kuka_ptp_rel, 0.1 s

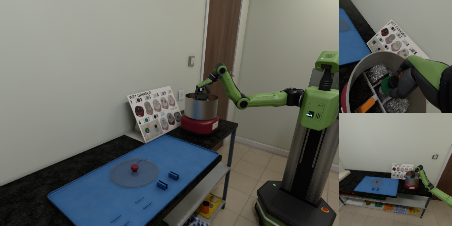R joints 75 40 69 -111 16, 570 -542 227, 0 0 -100, 63 -78 0, 26, tips 15 19 124, 15 75 125, 6 44 70, -10 41 62. Torso joints 519. Base. Camera 1605 287 569, -64 -70 -33, -75 67 3

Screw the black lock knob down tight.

GRIP(23.2)
SET_thumb({thumb_x -8.2, thumb_y 3.8, thumb_z -0.1})
SET_index({index_x 7.0, index_y -3.0, index_z 0.0})
